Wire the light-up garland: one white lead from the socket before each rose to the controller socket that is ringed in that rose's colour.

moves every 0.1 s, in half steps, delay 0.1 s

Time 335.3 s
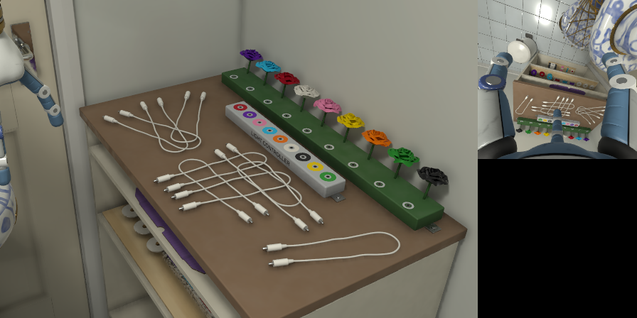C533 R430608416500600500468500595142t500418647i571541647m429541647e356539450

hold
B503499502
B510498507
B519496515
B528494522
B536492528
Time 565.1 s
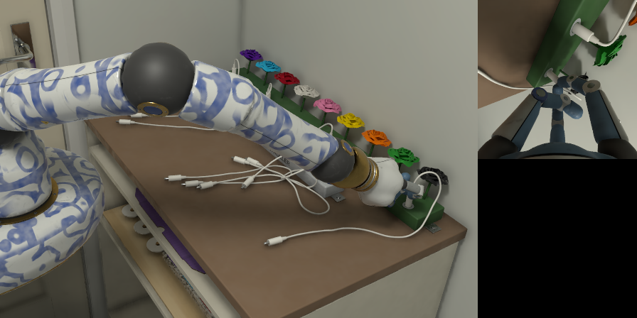C533 R588672478569558543549419531015t500528601i507505643m493505643e481590429

hold
hold
Ri509505499m491505499
hold
Rt500500499i510504499m490504499
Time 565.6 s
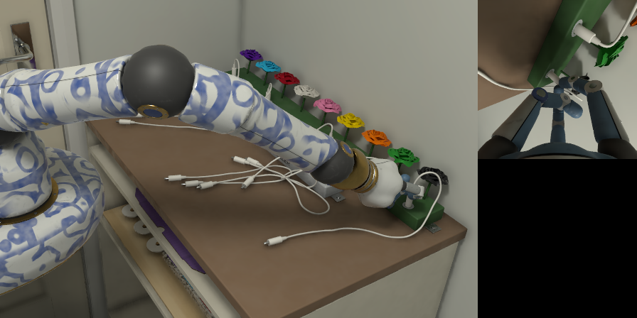C533 R588673478569558543550419531019t500528602i509508642m490508642e481591428

Ri511504498m490504498
Ri504501502m497501502
Ri499499504m501499504
Rt500500501i494496503m506496503
Ri496497502m504497502
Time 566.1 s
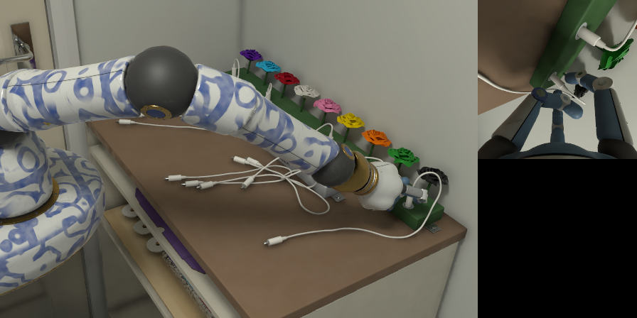C533 R588674478568559543550419531031t500528601i518511645m482511645e481591429

Ri498498502m502498502
hold
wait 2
R495492496
R491482492
R485474490
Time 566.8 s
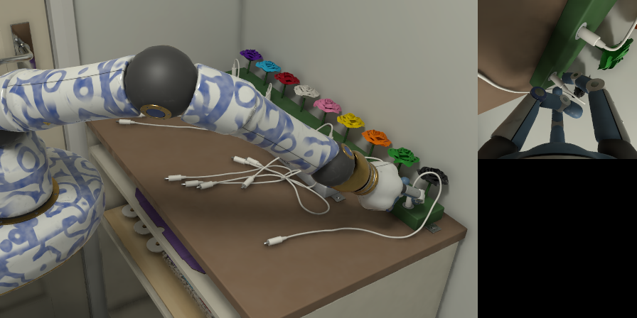C533 R588674478568559543550419531026t500528602i515508647m485509647e481591429

R480470489
R473464489497500507500
R464460487492498517500
R455460489485498529500
R449466484479502542500
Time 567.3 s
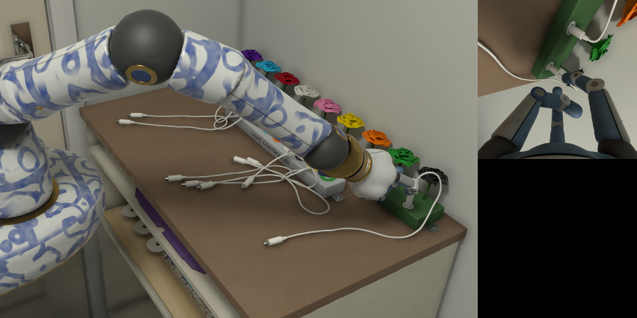C533 R582666475565563542554423533026t500528602i515508647m485509647e476578434

R443470482473504553500
R438478481467504560500
R437486480463504565500
R437494482460504568500
R439500484460504568500
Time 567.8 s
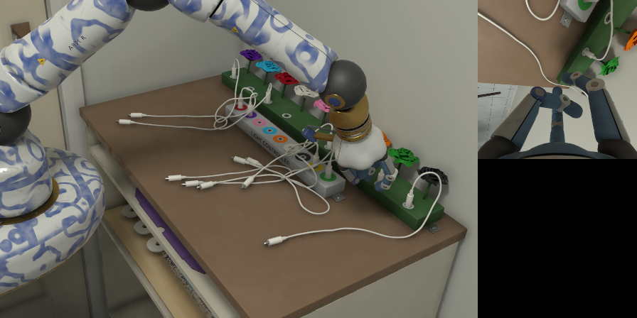C533 R568660471535590526578457544026t500528602i515508647m485509647e474568465

R439506484459504567500
R437514485459504567500
R434524486460504565500
R431538483461504564500
R428556481462504559500
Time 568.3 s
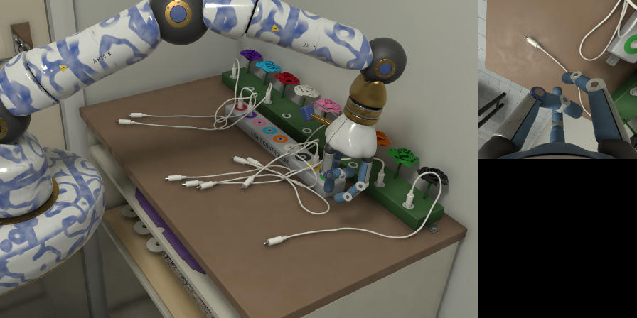C533 R548662465473596490585528544026t500528602i515508647m485509647e485587475

R433566481468502549500
R450560485482500529500
R470544489494500513500
R488522493
R498508499499500502500
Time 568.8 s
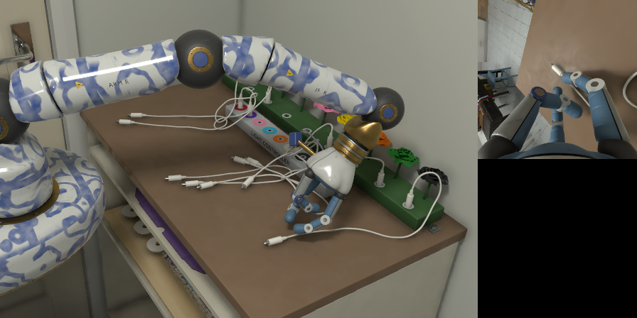C533 R533675461442577473570563533026t500528602i515508647m485509647e491605478

R499500502
hold
hold
R491498495
R480498489500502500500
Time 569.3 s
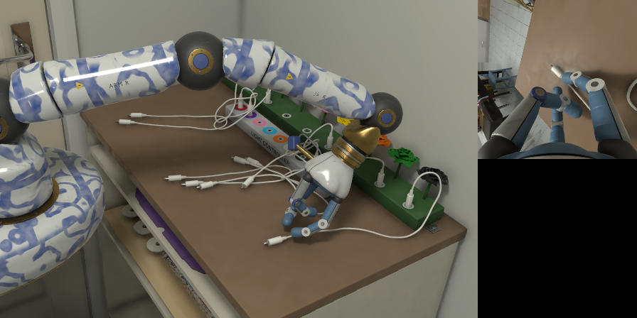C533 R533676461442577473569564533026t500528602i515508647m485509647e491606478

R472500487
R473508489500502500500
R485520493
R497528497
R503528500
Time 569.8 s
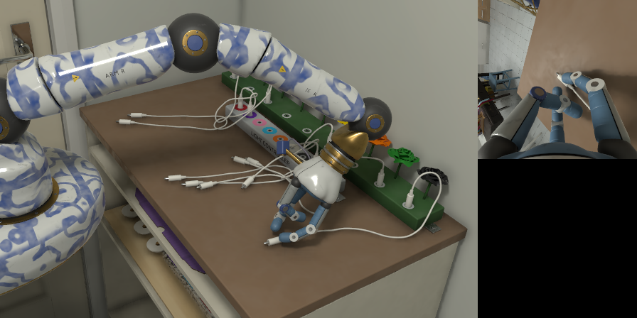C533 R527678458442577474570564532026t500528602i515508647m485509647e489599480

R502520501
R500510500
R500506500i501503500m500503500
Ri501506501m500505501
Ri502508502m499508502
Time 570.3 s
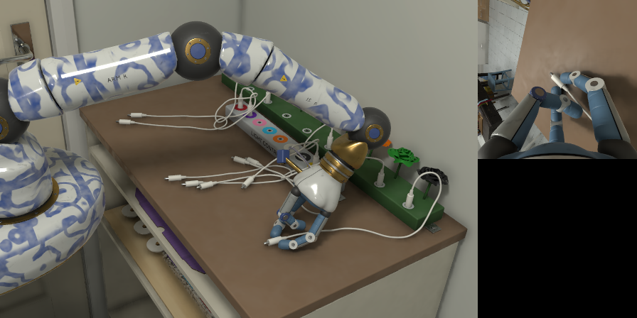C533 R528682458442577473570564531024t500528602i515506645m485506646e490602480

Ri490500500m510500500
Ri481493490m519493490
Ri482494490
Ri486497491m514497491
Ri487500493m513501493
Ri487501494m513501494
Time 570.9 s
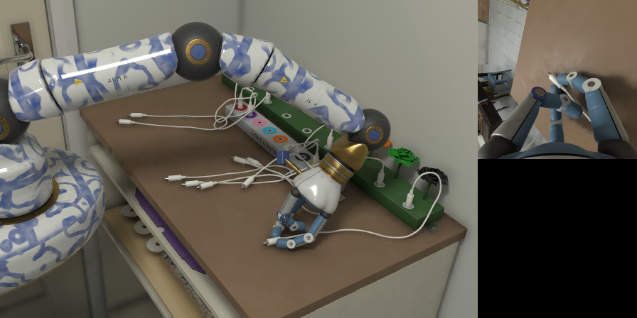C533 R528683458441577473570564531017t500528602i511502644m489502644e490602480

Rt500500499
hold
hold
hold
Ri482492487m518492487
Rt500500501i481492487m519492487
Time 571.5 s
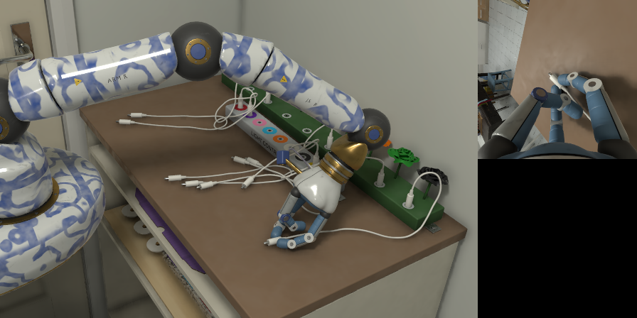C533 R528683458442577473570564532018t500528601i511504644m489504644e490602480

hold
Ri482497490m518497490
Ri482499491
Rm518499490
Rt500500499
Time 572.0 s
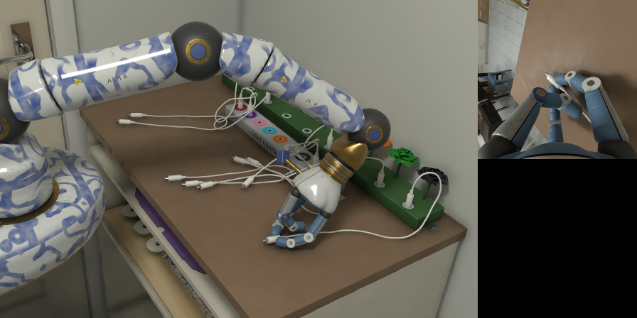C533 R528683458442577474570564532017t500528602i510499642m489499642e490602480

hold
hold
R500476503501500498500
R500450510505500494500
R499426527512500479500
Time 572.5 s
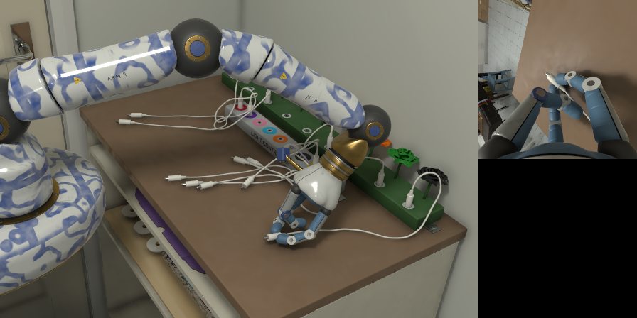C533 R528681458442577474570564532017t500528601i510499642m489499642e489601480

R499416546519500464500
R501422562525500450500
R502440571528500443500
R501456575531500440500e395382502
R501466575532498438500
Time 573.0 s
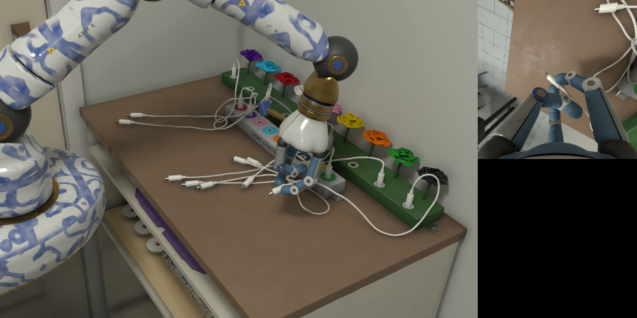C533 R529662474478597491588524541017t500528601i510499642m489499642e472570482

R502476577532498438500
R504482578532500438500
R505488579532500438500
R505492576531500440500
R506498556522500454500
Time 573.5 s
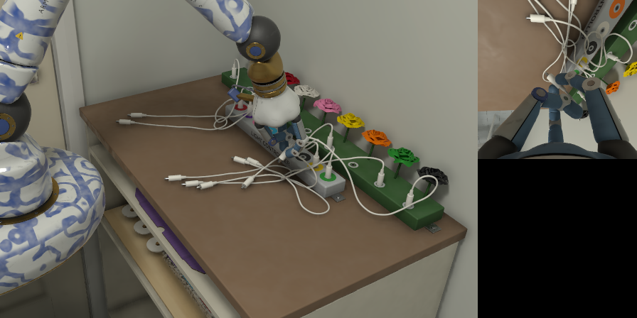C533 R532657495533593518584463540017t500528601i510499642m489499642e449550478

R506502533513500472500
R508506525511498480500
R505510522508498483500
R504506521508500483500
R505502522508500483500
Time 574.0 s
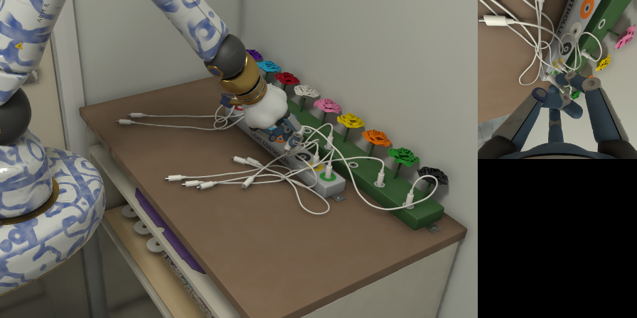C533 R534658503552581526573441535017t500528601i510499642m489499642e449548466

R510498523509500482500e546534406
R520514545514498473500e578568406
R533530568521498461500e614610417
R537536566521498465500e606612449
R528534545514500480500e572584481
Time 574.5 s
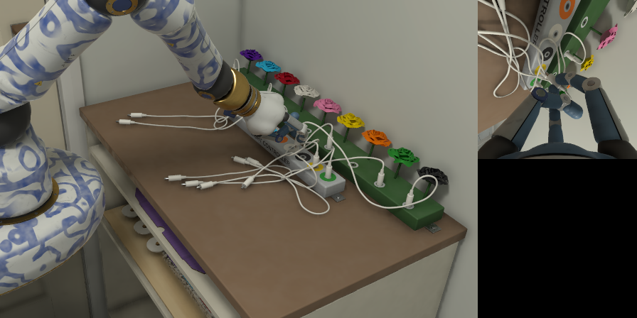C533 R538661512568565533558424529017t500528601i510499642m489499642e466562444

R514524524
hold
hold
hold
R499506502501500498500
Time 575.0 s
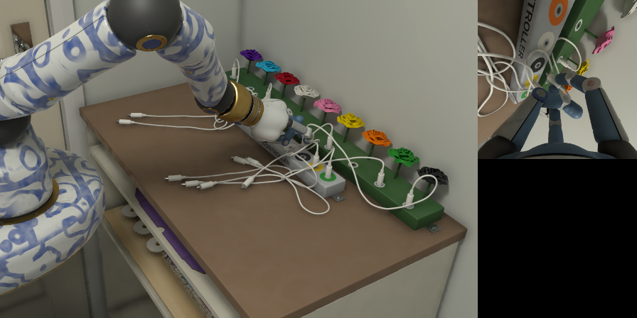C533 R543666519574557536551418524017t500528601i510499642m489499642e475573442

R499512502503500497500
R497516500
R498518499
R500520500
R500518500
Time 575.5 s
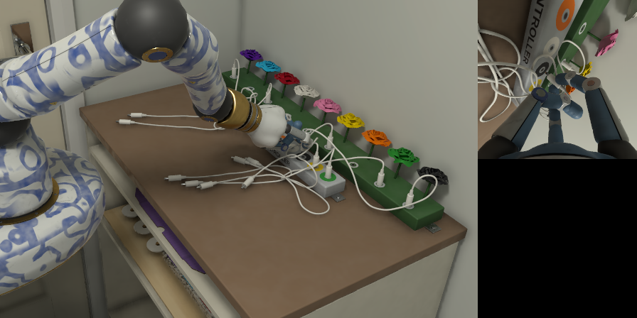C533 R542669519575555537550417523017t500528601i510499642m489499642e477576441

R500514500
R498510499
R497512500
R497516500
R497518497
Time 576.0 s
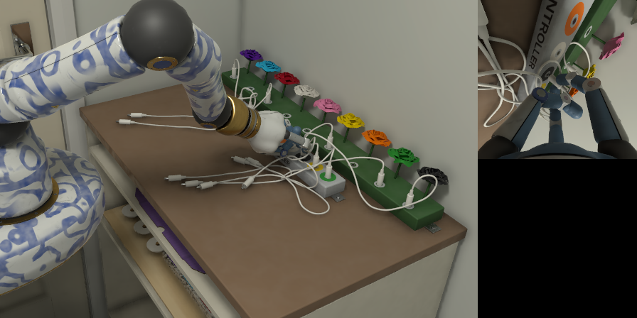C533 R542672519575555537550416523017t500528601i510501643m489501643e479579441

R497520497
R498522499
R498522499
R500518500
hold
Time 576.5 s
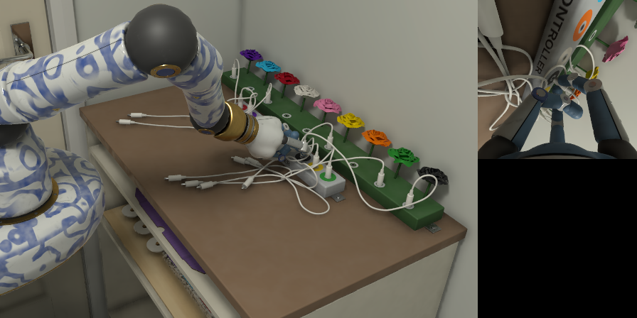C533 R541675518575554537549416523017t500528601i510504644m490506643e481582440

hold
hold
Rt500500501i509505499m491505499
hold
R503508500t500500499i509505498m491505498
Ri506504501m493503501
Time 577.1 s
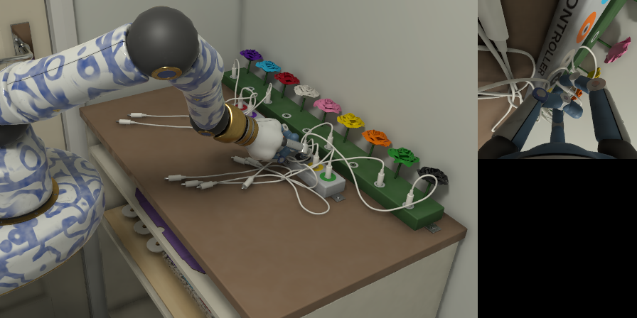C533 R541676518575555537550416523024t500528602i514507642m486509642e481583440

Rt500500499i500501503m500499503
Ri497499503m504497503
Rt500500501i497498503m504497503
Rm502498503
Rt500500502m501499502
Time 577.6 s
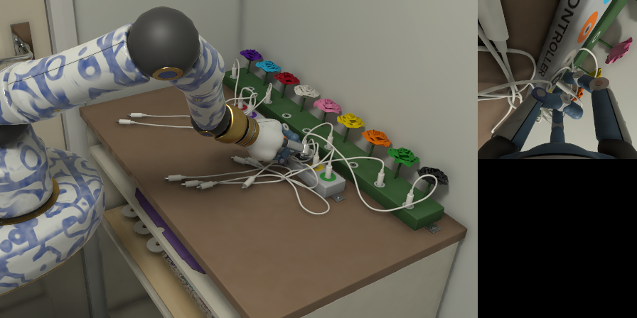C533 R541676518575555537550417523027t500528601i516509645m484509645e481583440

Rt500500501i499500501
hold
hold
R498482499e492490494
R497466497
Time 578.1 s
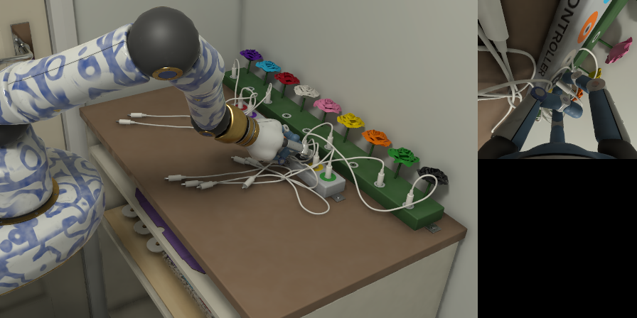C533 R541676518575555537550417523026t500528602i515509647m485509647e481583440

R496464499
R497472500
R500484500
hold
hold
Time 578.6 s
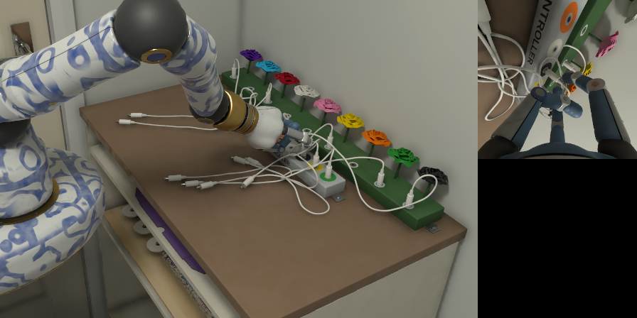C533 R541669518575555537550417523026t500528602i515509647m485509647e477576440

hold
R502500501
R503500503
hold
hold
hold
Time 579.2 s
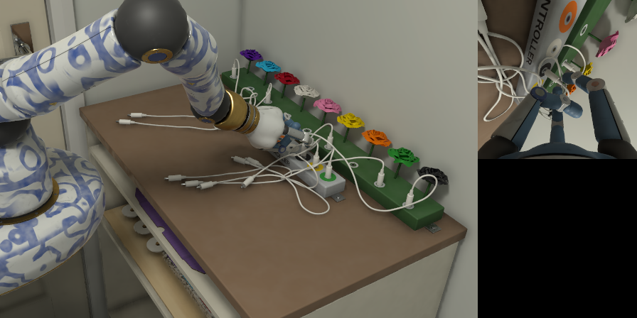C533 R541669518575555537550417523026t500528602i515509647m485509647e477576440

Ri483490492m518490491
Ri481489488m519489488
Ri481489487m518489487
Ri481491486m518491486
Ri480494486m518492486
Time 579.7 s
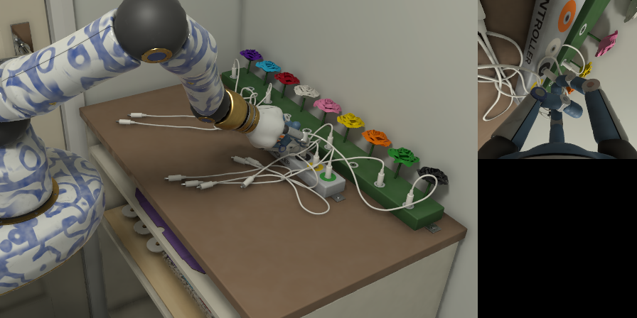C533 R541669518575555537550416523012t500528603i507501642m493501642e477576440

Ri481495487
Rt500500498m519493486
Rt500500499
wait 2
R498508499
R500514497
R500516497
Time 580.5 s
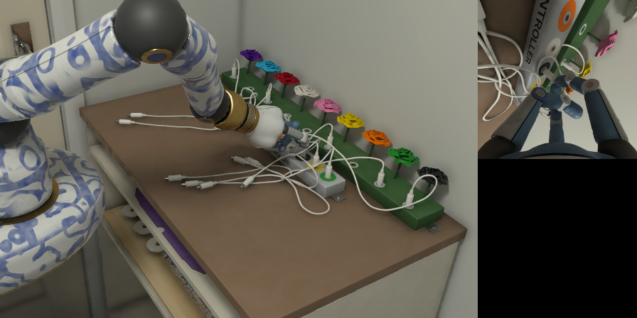C533 R541669518575555537549416523012t500528601i507501642m493501642e477576440

R501520498
R500522500
R500522500
R502524501t500500499
R502524501
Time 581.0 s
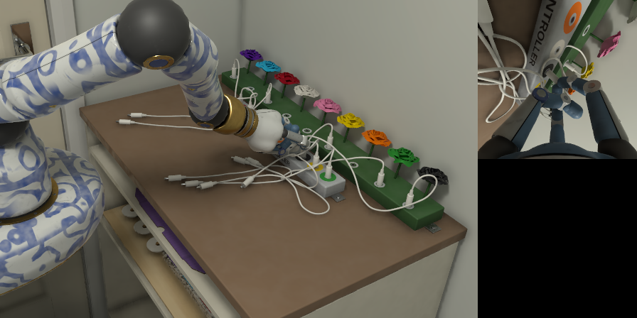C533 R541671518575554537549416523014t500528601i506505642m492504643e478578440

R500520500
Rt500500501
Rt500500502
R502516501
Ri497498496m504497496
Ri509505499m491505499
Ri509505499
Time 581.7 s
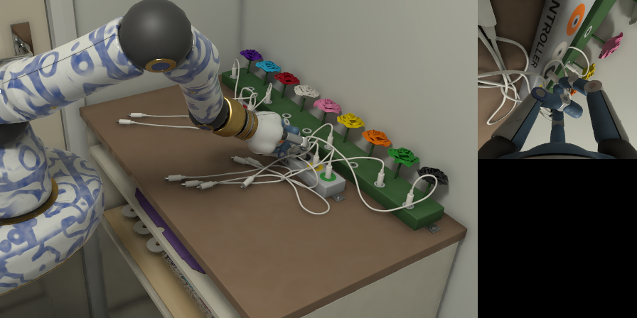C533 R541672518576554537549416523016t500528602i507507643m493506643e479579440

Rt500500499i510504498m490503498
Rt500500498i509504499m492503499
Rt500500499i502499503m498500503
Ri496496503m503498503
Rt500500501i494495503m505497503
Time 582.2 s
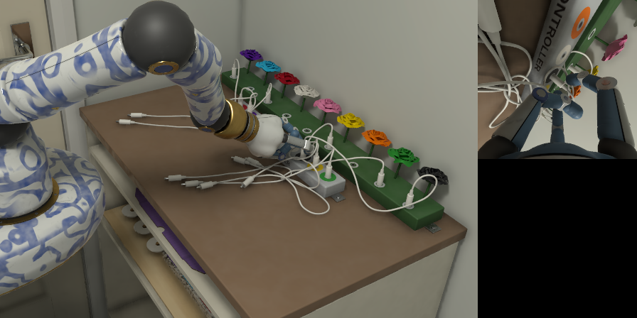C533 R541674518575555537550417523032t500528601i519513641m482511641e480580440

Rt500500501i497497503m503498503
hold
hold
hold
R495492496
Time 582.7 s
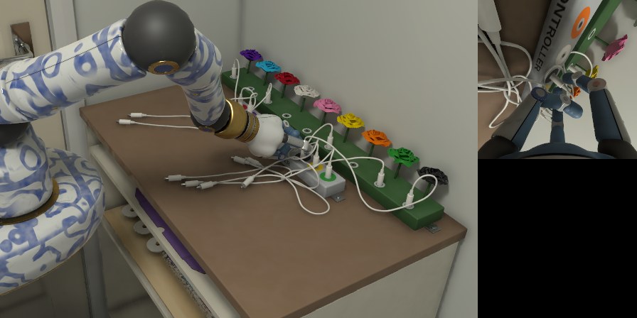C533 R541674518575555537550417523026t500528602i515509646m485509646e480580440

R489482494
R483474492
R482470491499500502500e476470491
R483468492493500515500
R485470493487498526500
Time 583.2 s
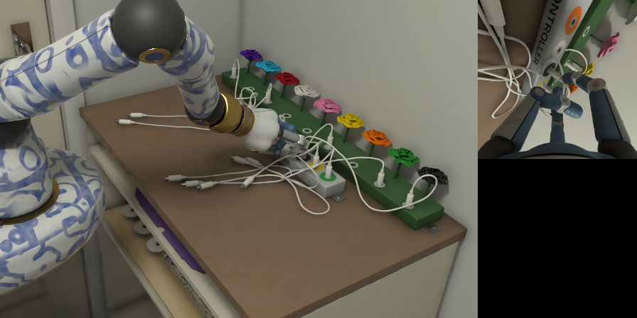C533 R538669516574556537550417524026t500528602i515509646m485509646e476575439

R488476498488498524500
R494482498492498519500
R497490497493498515500
R497492497494498513500
R496490499494498513500
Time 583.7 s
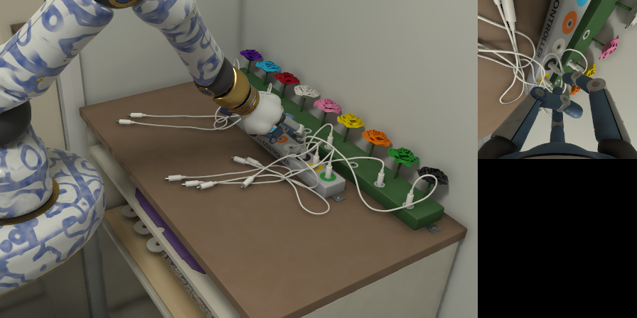C533 R535664515562571533564430531026t500528602i515509646m485509646e465560448

R495494496494498513500e472472544
R494494498494496513500
R496496502496496512500
R496500505496496512500
R497492500494498513500e448480615
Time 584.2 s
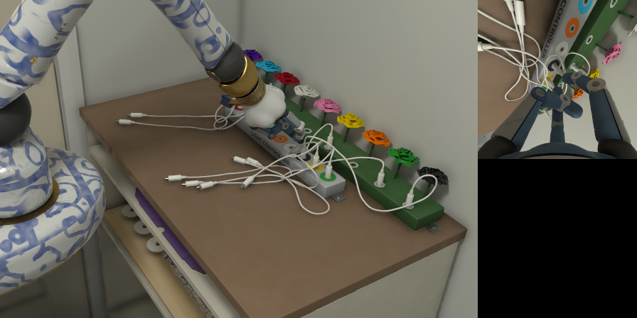C533 R534663515553579531571439536026t500528602i515509646m485509646e457553461

R496476499495496519500e447488614
R491478492492490532500
R492484488490486541500
R492496488487480548500
R490502490490474554500
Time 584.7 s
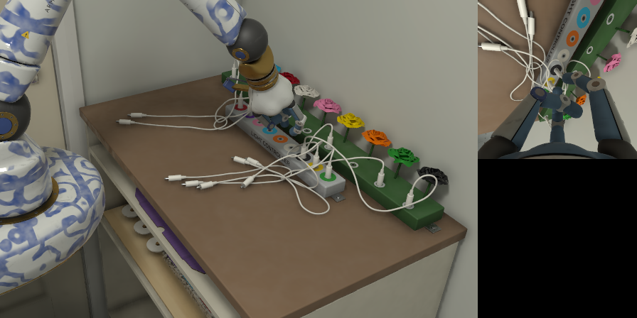C533 R532659515531590531579457544026t500528602i515509646m485509646e449552484

R488506493484470554500
R485508493473468550500
R481510498459468538500
R482512501447468527500
R482520501441470522500
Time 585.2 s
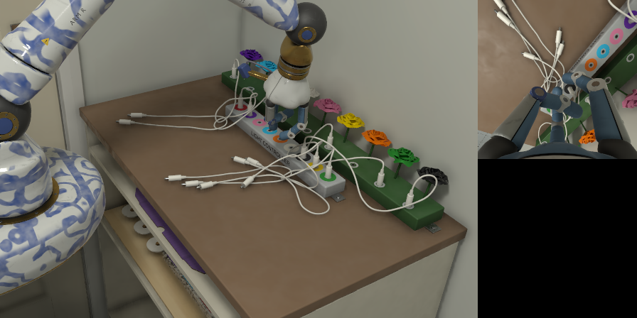C533 R527659513484598513574503567026t500528602i515509646m485509646e463565493

R480530499438474522500
R479550494437480526500
R482568488439484531500
R484572485449490531500
R487562484464496525500
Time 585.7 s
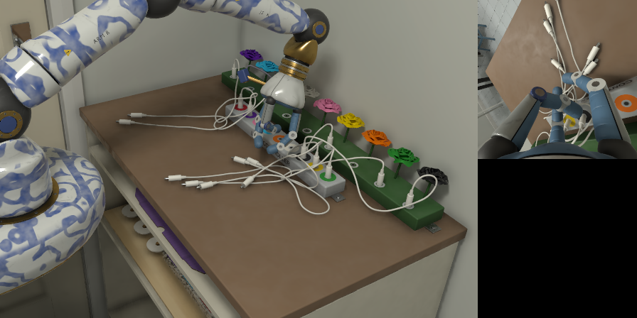C533 R522666511467587463554550568026t500528602i515509646m485509646e471591510

R492540488479498516500
hold
R498506499
hold
hold
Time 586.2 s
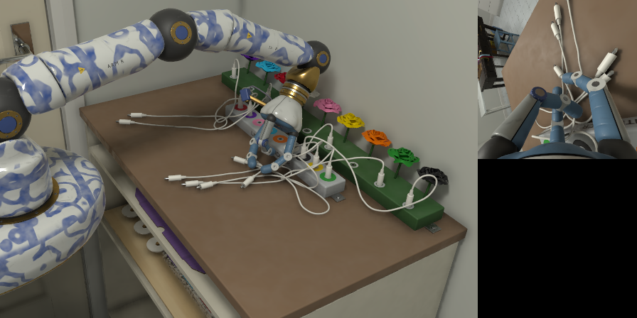C533 R519676508456570443542572555026t500528602i515509646m485509646e476608512

hold
R492500491500504500500
R485500483500506500500
R480500476500506500500e485466506
R479500475500508500500e482468506
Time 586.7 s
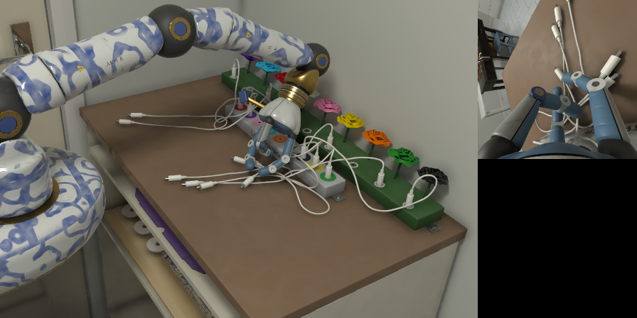C533 R518676506455569444543572554026t500528602i515509646m485509646e475606512

R480504474500508500500e486474504
R480510474500508500500e491476498
R482516478500506500500
R485520483500504500500
R490520490
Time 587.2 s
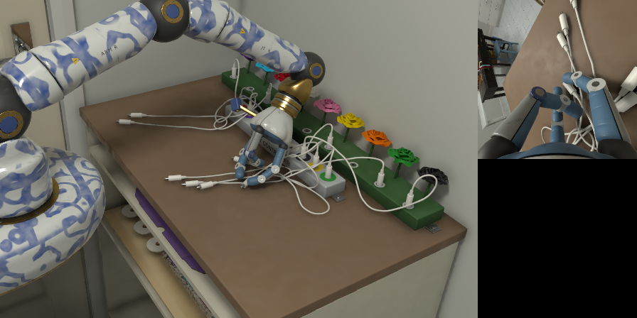C533 R512679500451570447547572551026t500528602i515509646m485509646e472599512

R498516496500502500500
R505510504
R510504510
R513502516i499503501m499502501
R516502518m498504502
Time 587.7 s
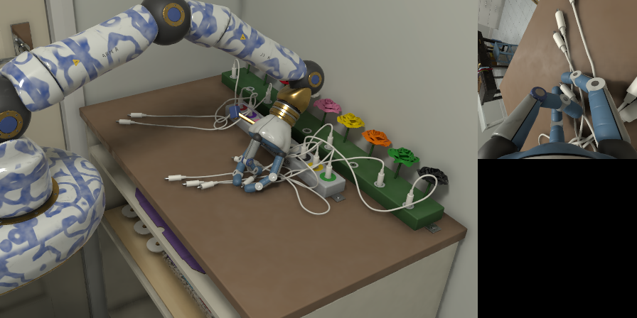C533 R512682500450569448548572550025t500528602i515507646m486507646e473601512

R517500517i499504501m498506502
R514502514i500506501m498507502
R510504510i500507501m498509502
R503508505i500507501m498509502
Ri501508501m498510502
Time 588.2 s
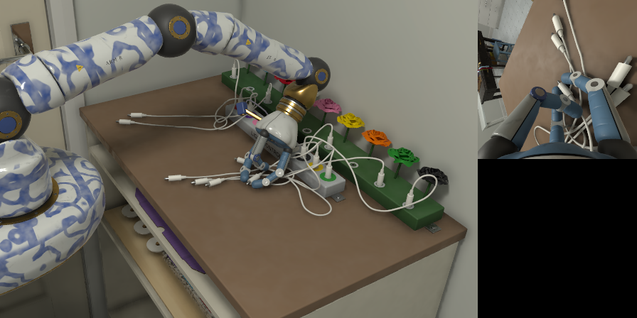C533 R515682503450569448548572550025t500528602i514508646m485508646e476606511

Ri502510502m497512503
hold
hold
R502500501
R503492503
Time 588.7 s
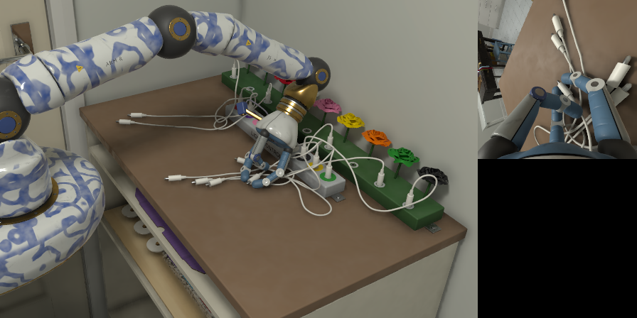C533 R515682503450569448548572550025t500528602i514508646m485507646e476607511

R514490511
R525496517i501495499m500496498
R518506512i500488498m501490496
R506512505i499491498m502487495
R499510502i499499499m501497499
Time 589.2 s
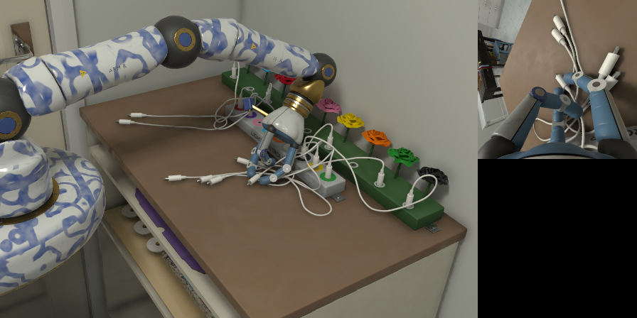C533 R519681506451569448548572551027t500528602i516508647m485509646e478611509

R500508500i499503500m500503501
Ri500504501m500505502
hold
hold
Rm499503501
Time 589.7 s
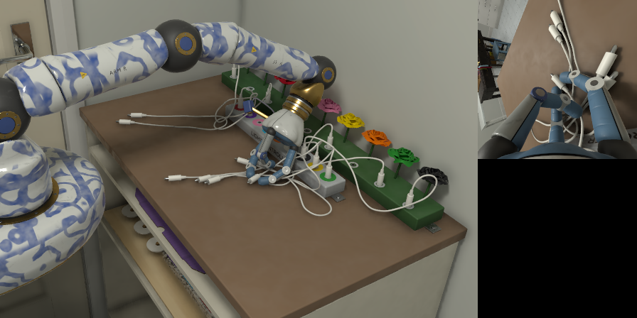C533 R519682506450569448547572551024t500528602i515504645m486506645e478613509

Rm499505502
Ri489498498m500503502
R501504498i481493490m510496499
Ri481493490m520491488
Ri480493486
